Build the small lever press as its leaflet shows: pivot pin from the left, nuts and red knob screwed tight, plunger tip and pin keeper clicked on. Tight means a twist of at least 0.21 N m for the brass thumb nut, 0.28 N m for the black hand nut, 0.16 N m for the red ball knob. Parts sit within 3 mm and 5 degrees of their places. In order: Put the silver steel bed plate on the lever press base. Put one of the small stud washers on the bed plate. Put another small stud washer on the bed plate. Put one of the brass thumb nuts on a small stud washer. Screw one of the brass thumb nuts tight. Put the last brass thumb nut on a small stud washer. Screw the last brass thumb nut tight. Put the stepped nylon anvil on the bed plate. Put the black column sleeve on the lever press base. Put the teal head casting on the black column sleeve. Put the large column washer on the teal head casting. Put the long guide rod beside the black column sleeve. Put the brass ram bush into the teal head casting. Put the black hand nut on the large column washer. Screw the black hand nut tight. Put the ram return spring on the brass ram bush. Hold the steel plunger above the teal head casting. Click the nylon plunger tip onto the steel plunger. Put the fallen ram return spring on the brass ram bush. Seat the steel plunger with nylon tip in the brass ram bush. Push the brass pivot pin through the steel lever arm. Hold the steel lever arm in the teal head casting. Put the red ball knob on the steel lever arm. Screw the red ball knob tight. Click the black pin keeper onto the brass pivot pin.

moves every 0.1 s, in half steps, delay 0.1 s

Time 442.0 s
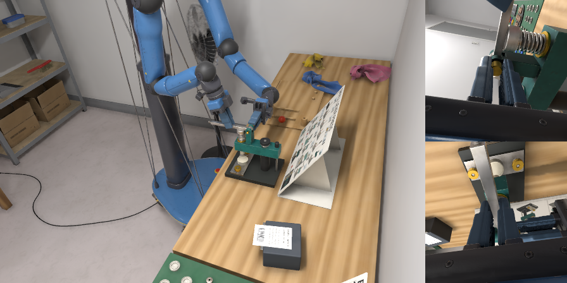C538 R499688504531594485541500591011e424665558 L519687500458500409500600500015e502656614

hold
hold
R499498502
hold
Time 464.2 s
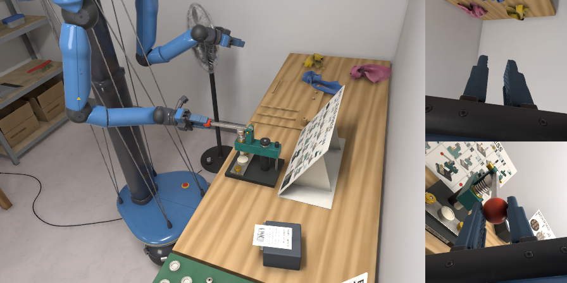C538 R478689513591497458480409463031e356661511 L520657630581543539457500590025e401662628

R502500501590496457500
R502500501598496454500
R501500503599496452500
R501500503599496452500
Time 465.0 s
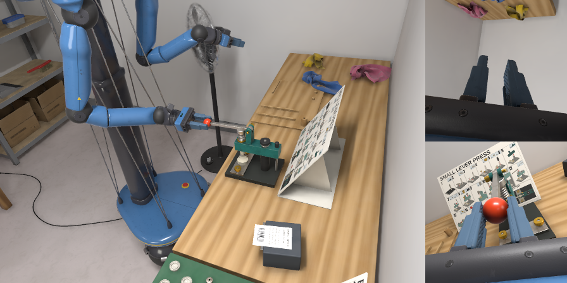C538 R479689513591497458462537415031e356661511 L520657630581543539457500590025e401662628

R502498501600496453500
R502498501599496452500
R500500500599496452500
R500498500599496452500
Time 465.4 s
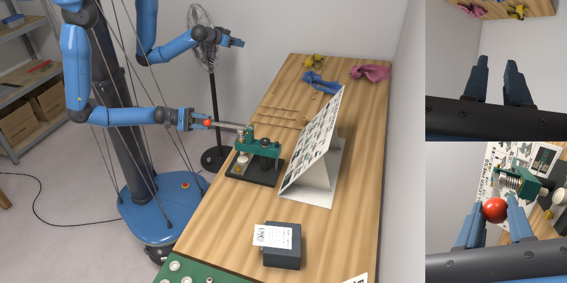C538 R479689514591496458489594467031e357661511 L520657630581543539457500590025e401662628

R500498500599496452500
R500498500600496453500
R500498500600496453500
R500500500598496454500
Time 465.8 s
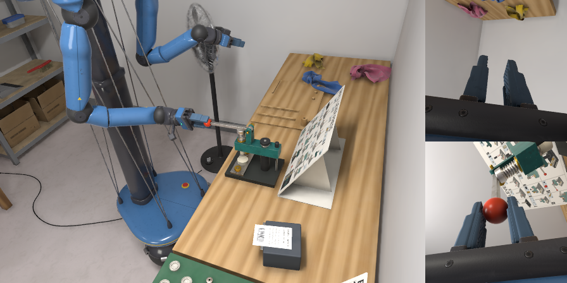C538 R479689514591496458523588542031e357661511 L520657630581543539457500590025e401662628

R500500500598496454500
R500500500599496452500
R500500500600496453500
R500500500600496453500
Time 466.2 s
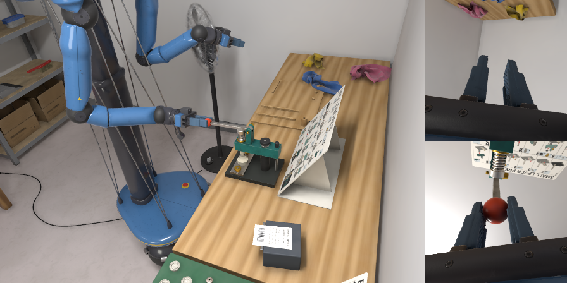C538 R479688514591496458542524588031e357661511 L520657630581543539457500590025e401662628

R500500500577496464500
R500500500535498483500
hold
hold
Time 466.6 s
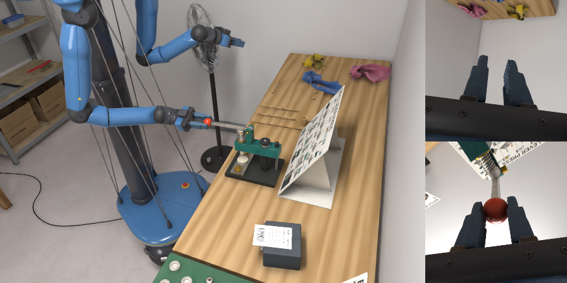C538 R479688513590496458539465585031e357661511 L520657630581543539457500590025e401662628

hold
hold
R502500501
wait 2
R502500501502498501511
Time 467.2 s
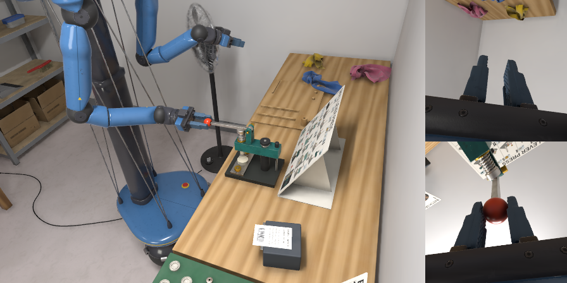C538 R479688513590496457539465585031e357661511 L520657630581543539457500590025e401662628

hold
hold
hold
hold
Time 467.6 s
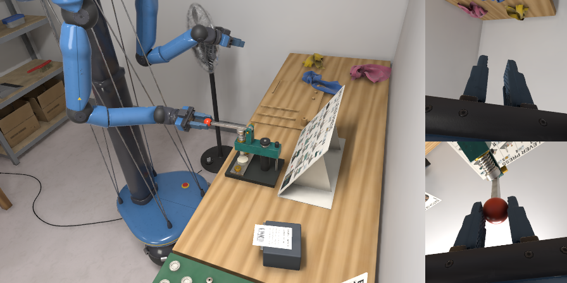C538 R479688514591496458538465585040e357661511 L520657630581543539457500590025e401662628

R500500500500500500500
R500500500477500511500
R500500500437502529500
R500500500411502541500
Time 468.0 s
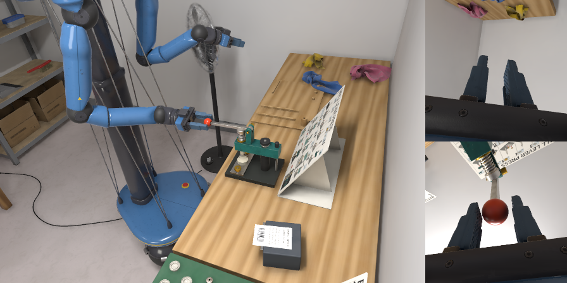C538 R479689514591497458540480589042e357661511 L520657630581543539457500590025e401662628

R501500503402502546500
R501500503400504547500
R502500501400504545500
R500500500400502545500
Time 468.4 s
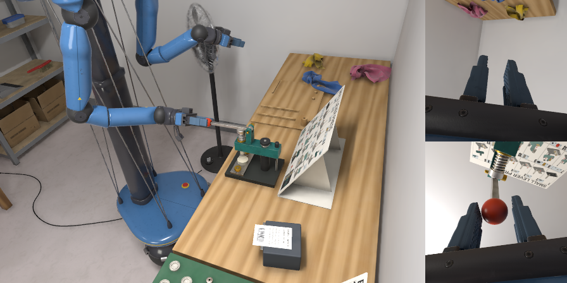C538 R479689514591496459535558573042e357661511 L520657630581543539457500590025e401662628

R500500500400502547500
R500500500401504548500
R499502502402504546500
R499502502400504545500
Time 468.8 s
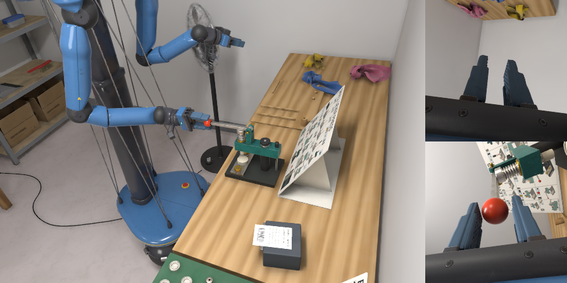C538 R479689514591497460507599509042e356661511 L520657630581543539457500590025e401662628

R500500500400504545500
R501500498400504547500
R499500497400504547500
R498500499400502545500
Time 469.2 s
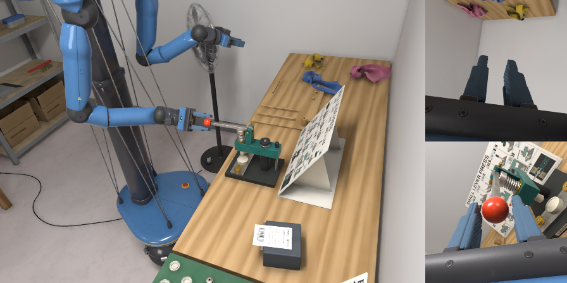C538 R479689514591497459475574438042e356661511 L520657630581543539457500590025e401662628

R500500500400502545500
R500500500402504546500
R500500500401506548500
R500498500400504547500
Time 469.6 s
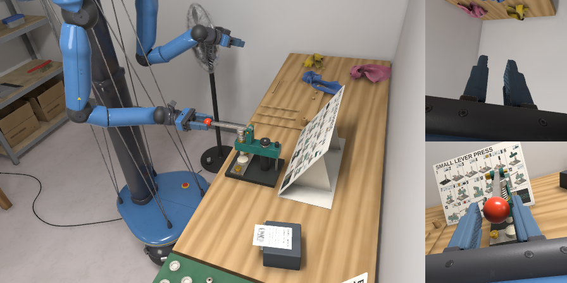C538 R479689514591498459459499409042e356661511 L520657630581543539457500590025e401662628

R499498497400504545500
R499498497400504545500
R500498500400504545500
R500500500423504536500
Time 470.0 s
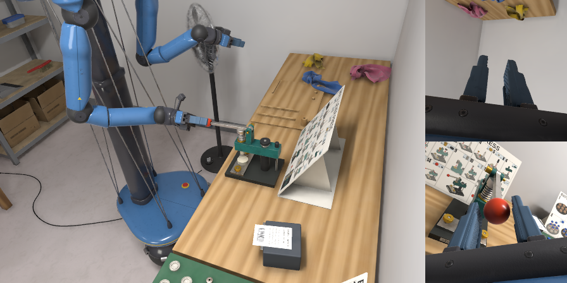C538 R479689513591497458470425441042e357661511 L520657630581543539457500590025e401662628

R500500500464502518500
hold
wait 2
R500500500500500500460
R500500500500500500460
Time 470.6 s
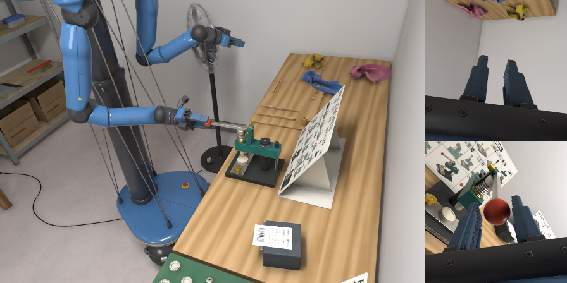C538 R479689513591497458480409463042e357661511 L520657630581543539457500590025e401662628

R500500500500500500460
hold
hold
R500500500500500500467
hold
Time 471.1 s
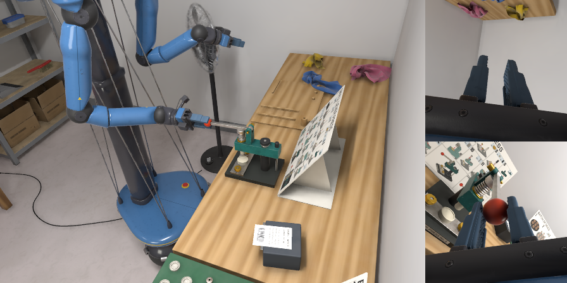C538 R479689513591497458480409463032e357661511 L520657630581543539457500590025e401662628

hold
R500500500523498489500
R500500500564498469500
R500500500590496457500
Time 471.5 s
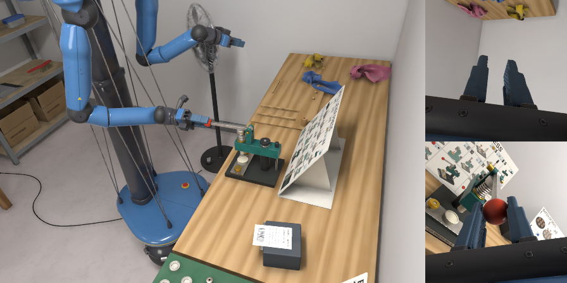C538 R479689513591497458474417451031e357661511 L520657630581543539457500590025e401662628

R500500500598496454500
R500500500599496452500
R500500500599498452500
R500500500600496455500
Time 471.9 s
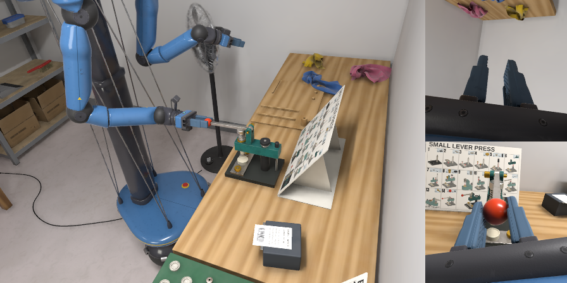C538 R479689513591496458458485410031e357661511 L520657630581543539457500590025e401662628

R500500500600496455500
R500500500600496453500
R500500500600496453500
R500500500600496455500
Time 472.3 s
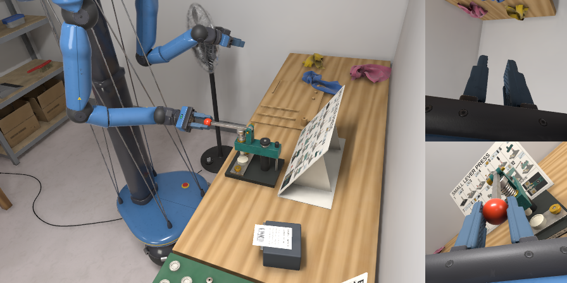C538 R479689513591496459470564429031e357661511 L520657630581543539457500590025e401662628

R500500500600496455500
R500500500600496455500
R500500500600496455500
R500500500600496455500
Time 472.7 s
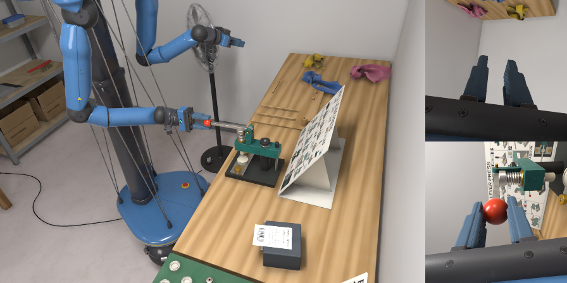C538 R479689513591496459502600495031e357661511 L520657630581543539457500590025e401662628

R500500500600496455500
R500500500600496455500
R500500500600494455500
R500500500600494453500
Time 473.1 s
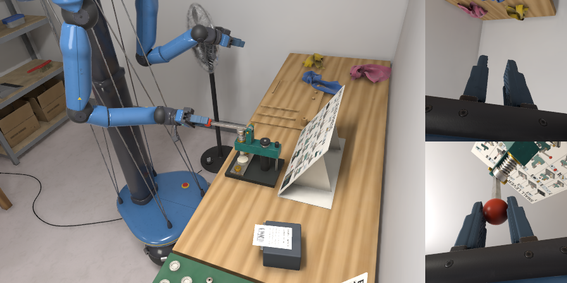C538 R479688513591496458532570564031e357661511 L520657630581543539457500590025e401662628

R499500502600496453500
R501500503600496455500
R502500501598494454500
R500500500576496463500
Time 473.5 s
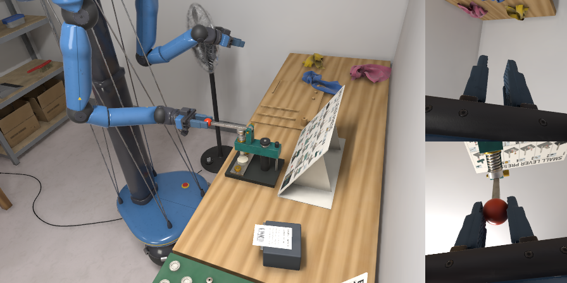C538 R479688513591496458542493590031e357661511 L520657630581543539457500590025e401662628

R500500500537496483500
hold
hold
hold
R501498503500500500511
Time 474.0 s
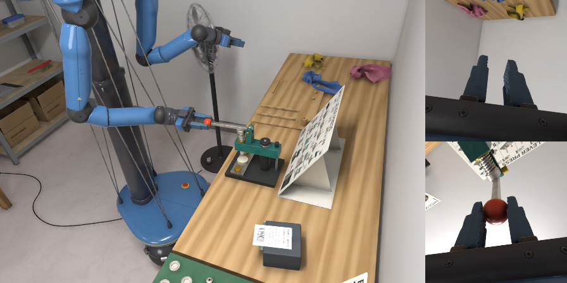C538 R479689513591497458538465586031e357661511 L520657630581543539457500590025e401662628

hold
hold
hold
hold
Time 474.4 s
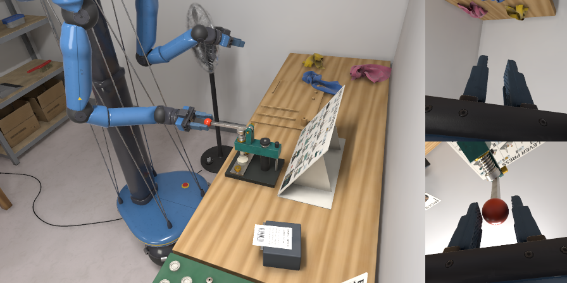C538 R480688513591497458538465585042e357661511 L520657630581543539457500590025e401662628

hold
R498500499477500511500
R498500499437502529500
R500498500408502542500
R500498500402502546500
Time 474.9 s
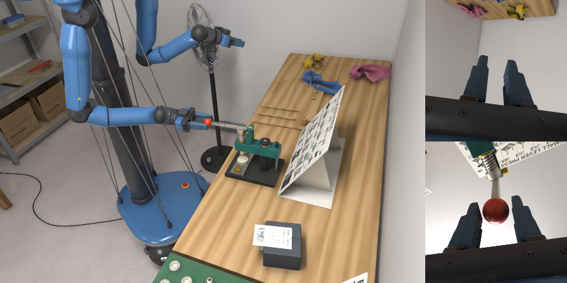C538 R479688513591496458541489591042e356661511 L520657630581543539457500590025e401662628

R499498502401504548500
R499498502400504547500
R501498503400504545500
R500500500402504546500
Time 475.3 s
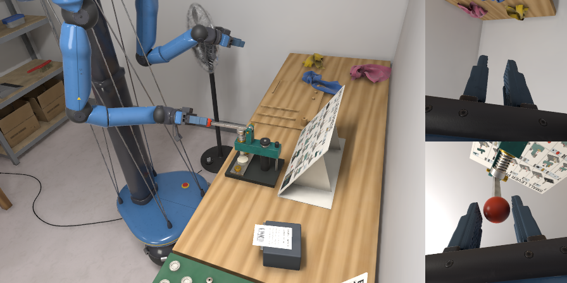C538 R479688513591497459532567567042e356661511 L520657630581543539457500590025e401662628

R500500500401504548500
R500500500400504547500
R501500503400504545500
R502500501402504546500
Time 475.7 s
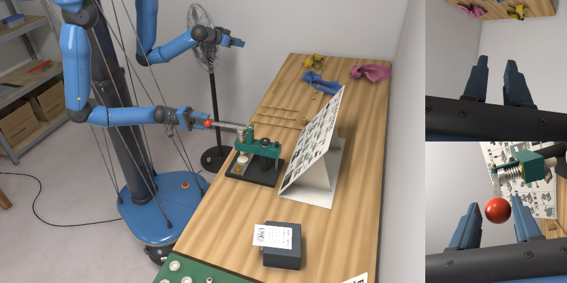C538 R479688514591497459503600498042e356661511 L520657630581543539457500590025e401662628

R500500500401504548500
R500502500401504548500
R500502500402504546500
R500500500400504545500
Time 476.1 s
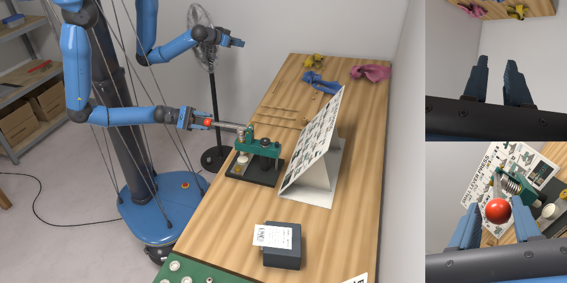C538 R479688514591497459471566431042e357661511 L520657630581543539457500590025e401662628

R500500500400502547500
R500500500401504548500
R499500497402504546500
R501502498401504548500
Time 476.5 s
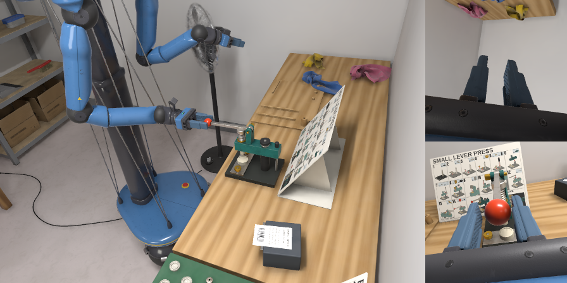C538 R479688514591497458458488410042e357661511 L520657630581543539457500590025e401662628

R500502500401504548500
R500500500402502546500
R498498499423502536500
R498500499464502516500
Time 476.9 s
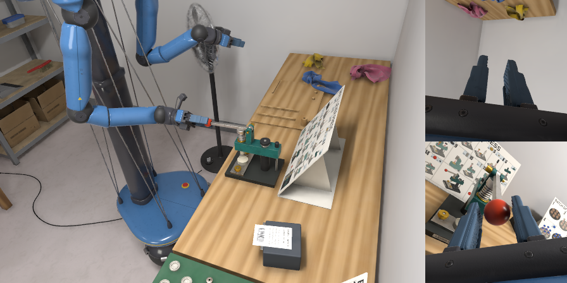C538 R480689513591497458474418449042e357661511 L520657630581543539457500590025e401662628

R500500500
R502498501500500500500
R500498500
R500500500
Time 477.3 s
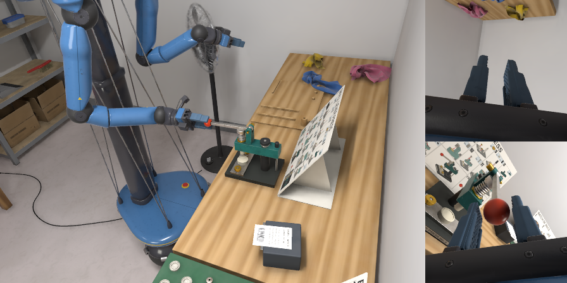C538 R479689513591496458479409463042e357661511 L520657630581543539457500590025e401662628

R500500500500500500460
R500500500500500500460
R500500500500500500460
R500500500500500500462
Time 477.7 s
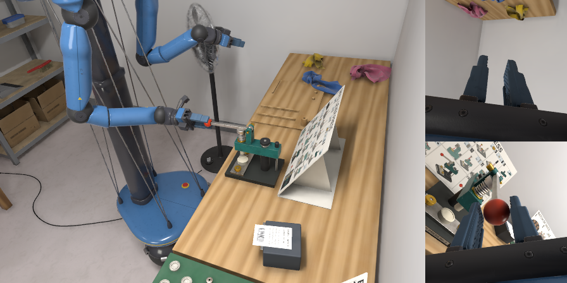C538 R479689513591496458479409463033e357661511 L520657630581543539457500590025e401662628

hold
hold
R500500500523500489500
R500500500563498471500
R500500500590496457500
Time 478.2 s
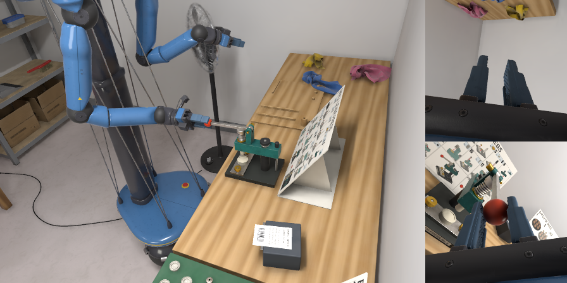C538 R479689513591496458476413457032e357661511 L520657630581543539457500590025e401662628

R500500500598496454500
R500500500598498454500
R500500500598498454500
R500500500600498455500
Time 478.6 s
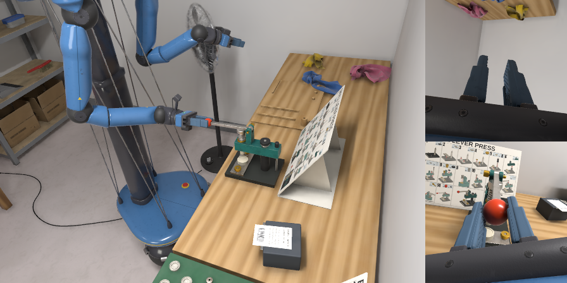C538 R479689513591497458459474413032e357661511 L520657630581543539457500590025e401662628

R500500500600498453500
R500500500599498452500
R500500500598496454500
R500500500600496455500
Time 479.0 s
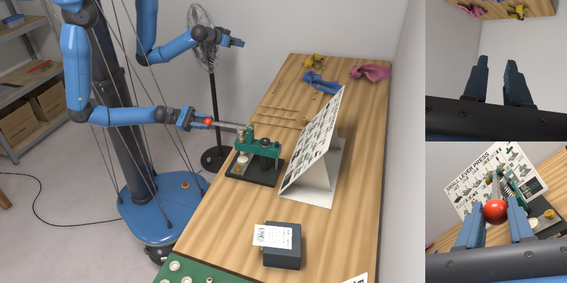C538 R480689513591497458466555423032e357661511 L520657630581543539457500590025e401662628

R500500500600498453500
R500500500600498453500
R500500500600496455500
R500500500600496455500
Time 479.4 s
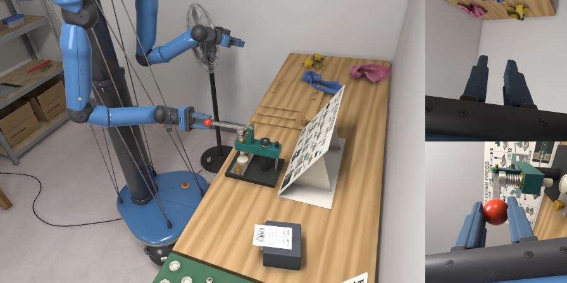C538 R480688513591497458496599485032e357661511 L520657630581543539457500590025e401662628

R500500500600496455500
R500500500600496455500
R500500500600496455500
R500500500598496454500
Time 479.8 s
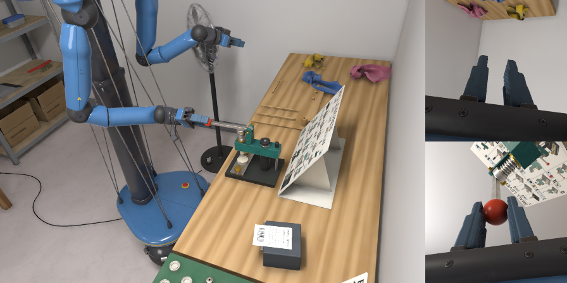C538 R480688513591497459528577557032e356661511 L520657630581543539457500590025e401662628

R500500500598496454500
R500500500600496455500
R500500500600496453500
R500500500577496464500
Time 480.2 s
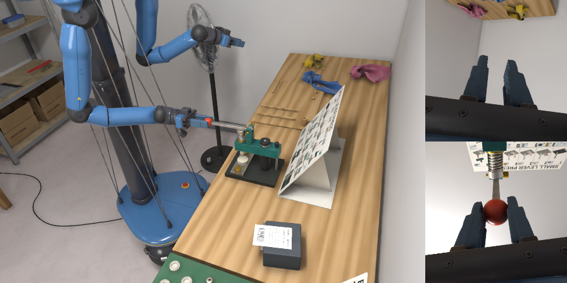C538 R480688513591497458542505591032e356661511 L520657630581543539457500590025e401662628

R500500500535498483500
hold
hold
R502500501500498500510
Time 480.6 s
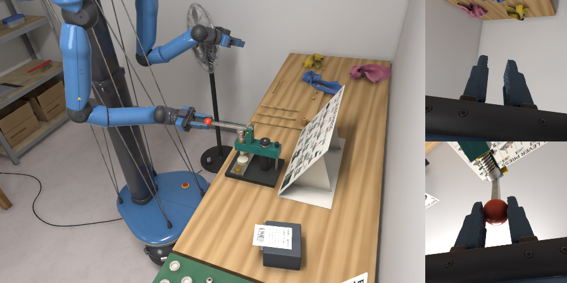C538 R480688513591497459538467586032e356661511 L520657630581543539457500590025e401662628

hold
hold
hold
hold
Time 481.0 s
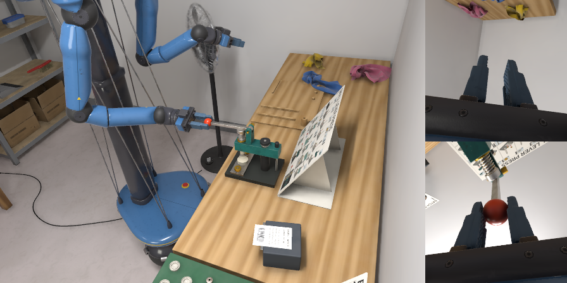C538 R480688513591497459538467586033e356661511 L520657630581543539457500590025e401662628

hold
R498498499494500504500
R498498499459502520500
R499500502420504537500
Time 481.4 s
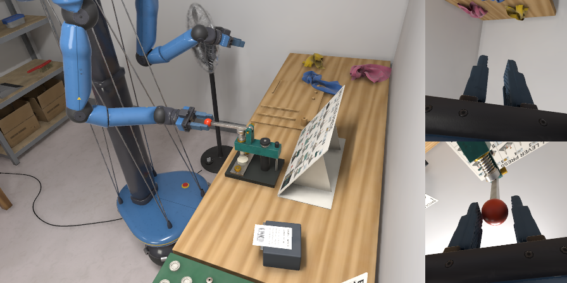C538 R480688513591497459538469587042e356661511 L520657630581543539457500590025e401662628

R499500502405504545500
R500500500402502546500
R500498500402502546500
R499500502402504546500
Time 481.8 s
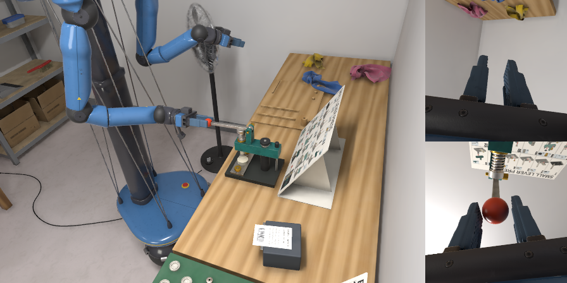C538 R480688513591497459538541583042e356661511 L520657630581543539457500590025e401662628

R501500503402504546500
R502500501400502547500
R500500500400502545500
R500500500402504546500
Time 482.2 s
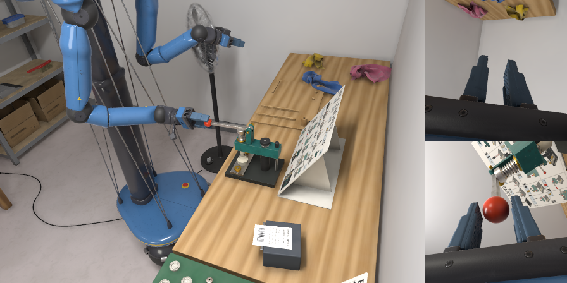C538 R480688514591497459515595526042e356661511 L520657630581543539457500590025e401662628

R500500500402504546500
R500500500400504545500
R500500500400504547500
R500500500401504548500
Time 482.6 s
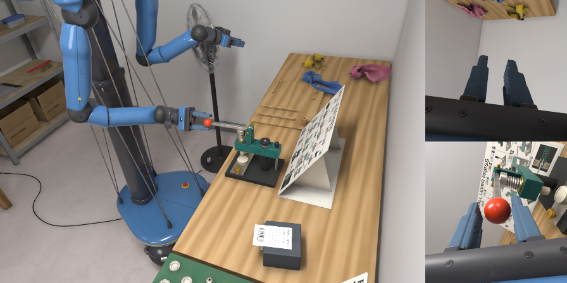C538 R480688513591497459481586453042e357661511 L520657630581543539457500590025e401662628

R500500500402504546500
R500500500402504546500
R500500500401504548500
R501500498401502548500
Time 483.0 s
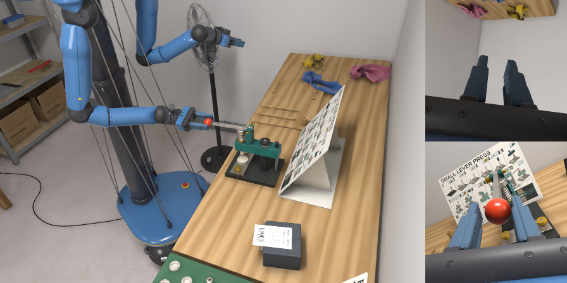C538 R480689513591497458459520411042e357661511 L520657630581543539457500590025e401662628

R501500498402502546500
R498500499400504545500
R500500500401504548500
R500498500409504545500
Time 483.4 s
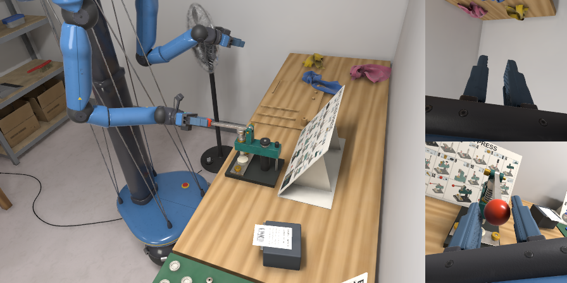C538 R480689513591497458464440428042e357661511 L520657630581543539457500590025e401662628

R500498500443502526500
R500500500480500508500
hold
hold
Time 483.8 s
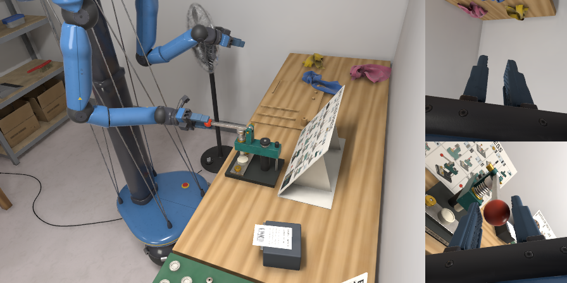C538 R480689513591497458479410463042e357661511 L520657630581543539457500590025e401662628

R500500500500500500460
R500500500500500500460
R500498500500500500460
hold
R500500500500500500467
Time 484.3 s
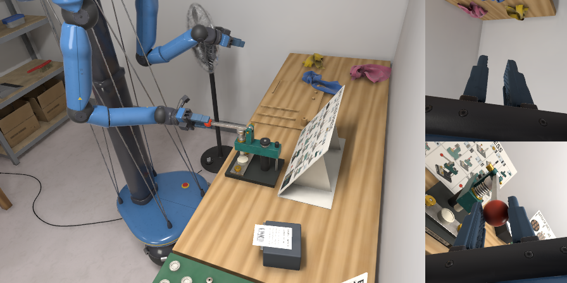C538 R480689513591497458479410463033e357661511 L520657630581543539457500590025e401662628

hold
R500500500508500497500
R500500500545498480500
R500500500584498460500
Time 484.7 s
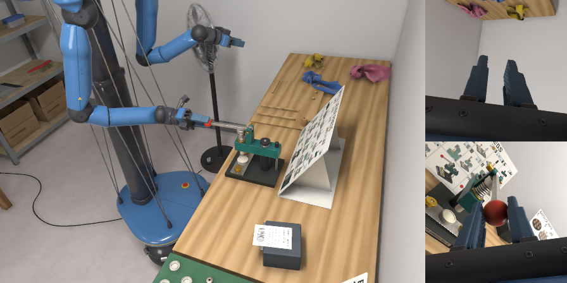C538 R480689513591497458477413456032e357661511 L520657630581543539457500590025e401662628

R500500500600496453500
R500500500604496450500
R498500499604498450500
R500500500604498450500
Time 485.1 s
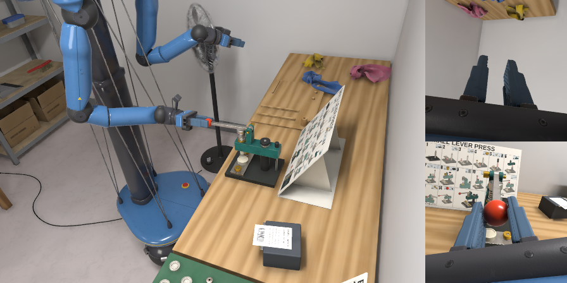C538 R480688513591497458458479411032e357661511 L520657630581543539457500590025e401662628

R500500500604496450500
R498500499606496451500
R498500499606496451500
R500500500604498450500
